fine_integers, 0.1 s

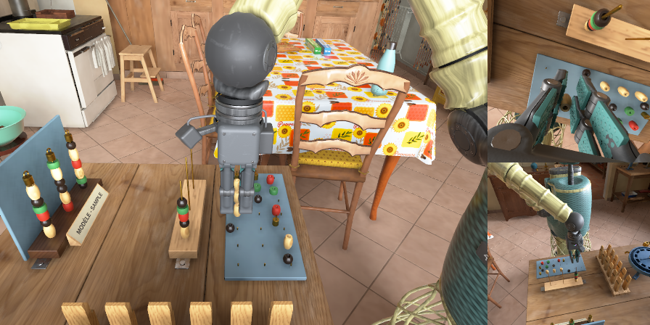R 577 -121 109, 0 0 -100, -6 -100 0, 16. Camera 613 266 427, -10 -84 -54, -100 9 4
57727,-12068,10853,31384,-1003,-10,1560

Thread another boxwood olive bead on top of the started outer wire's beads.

61247,-12533,14569,31359,-1004,9,998
